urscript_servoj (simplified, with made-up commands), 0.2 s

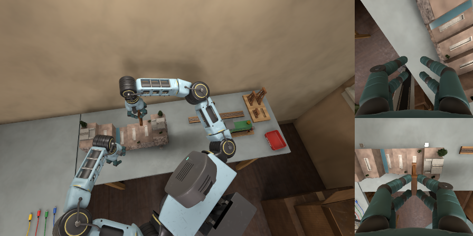R joints 117 25 -91 75 -69 106 3, 501 -110 1176, 0 0 -100, -64 -76 0, 6, tips 19 -10 131, 19 12 131, -19 11 131, -19 -11 130. L joints 132 26 -127 100 -54 72 -13, 460 105 1047, 0 0 -100, 36 -93 0, 24, tips 19 20 131, 19 -20 131, -19 -20 131, -19 20 131. Torso joints 700. Base. Camera 67 93 1986, 29 -35 -89, -76 -65 0
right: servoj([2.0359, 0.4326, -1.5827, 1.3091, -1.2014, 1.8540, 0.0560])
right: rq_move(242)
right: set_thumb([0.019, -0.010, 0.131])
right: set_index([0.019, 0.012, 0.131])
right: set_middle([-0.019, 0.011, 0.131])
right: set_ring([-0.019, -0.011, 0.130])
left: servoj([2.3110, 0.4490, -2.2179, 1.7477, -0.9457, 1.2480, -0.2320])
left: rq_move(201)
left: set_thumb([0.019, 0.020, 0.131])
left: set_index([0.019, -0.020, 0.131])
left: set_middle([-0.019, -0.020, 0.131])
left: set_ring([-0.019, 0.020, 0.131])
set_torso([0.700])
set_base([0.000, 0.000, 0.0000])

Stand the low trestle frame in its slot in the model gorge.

right: servoj([1.9882, 0.4730, -1.6013, 1.3918, -1.2284, 1.7944, 0.0720])
right: rq_move(255)
right: set_thumb([0.019, 0.005, 0.124])
right: set_index([0.019, -0.013, 0.117])
right: set_middle([-0.019, -0.013, 0.117])
right: set_ring([-0.019, 0.012, 0.118])
left: servoj([2.3108, 0.4481, -2.2176, 1.7471, -0.9454, 1.2483, -0.2318])
left: rq_move(200)
left: set_middle([-0.019, -0.021, 0.131])
set_base([0.000, 0.000, -0.0001])
